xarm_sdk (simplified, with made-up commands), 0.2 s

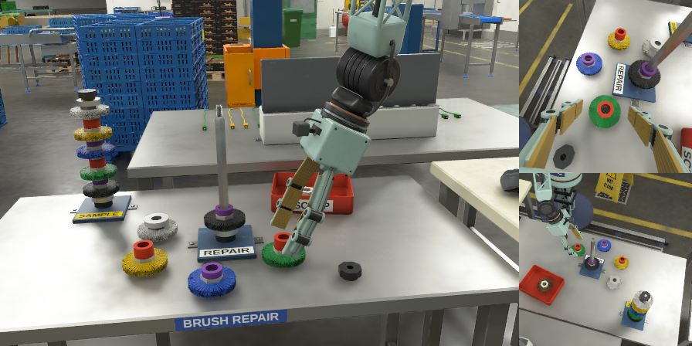R 687 323 64, -1 44 -90, 100 3 0, 112. Camera -149 468 505, 93 -10 -35, -12 -99 -2
arm.set_servo_cartesian([687.0, 323.0, 63.7, -180.0, -25.9, 91.9])
arm.set_gripper_position(539)

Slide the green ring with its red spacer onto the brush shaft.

arm.set_servo_cartesian([687.5, 324.3, 47.7, -180.0, -25.9, 91.9])
